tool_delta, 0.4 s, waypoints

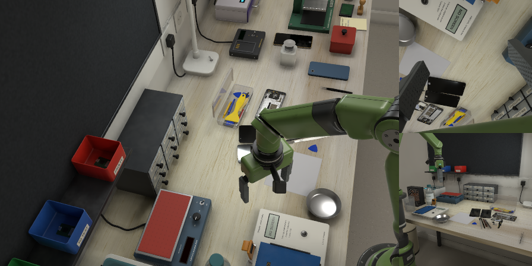R 80 856 496, 0 100 0, -89 0 -46, 104. Camera 1101, -7 78 62, 100 9 0

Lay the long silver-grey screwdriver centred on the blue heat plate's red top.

R487478506500500492460
